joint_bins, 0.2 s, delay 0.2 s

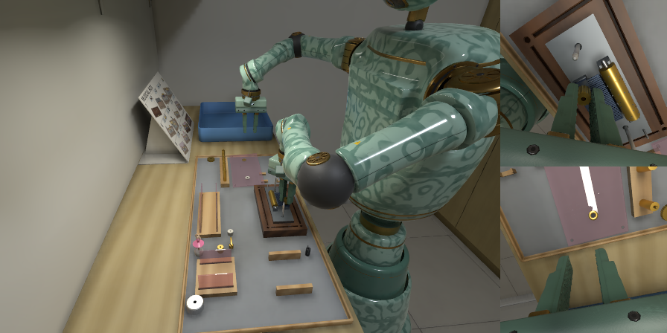R joints 99 71 -107 119 110 -91 -13, 398 -334 139, 0 0 -100, 100 -1 0, 27. L joints 77 17 -98 114 100 -105 -2, 330 22 71, 0 1 -100, 72 -69 -1, 14. Torso joints 340. Base. Camera 528 703 570, -11 -86 -49, -99 11 3

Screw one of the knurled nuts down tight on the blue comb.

128 128 128 128 128 128 128 62 122 129 134 128 128 121 42 16 128 128 128 128
